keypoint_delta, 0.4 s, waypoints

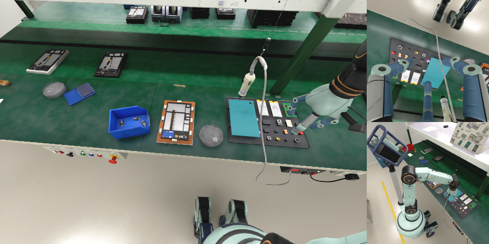R 381 417 258, -1 100 0, -96 -1 28, 67, tips 0 -42 146, 36 21 147, -35 20 147. Base. Head 5 58. Camera 636, 0 85 53, 100 0 0

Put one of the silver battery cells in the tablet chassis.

R509576622509499511496501494t500500500i500500499m499500500 B500500500
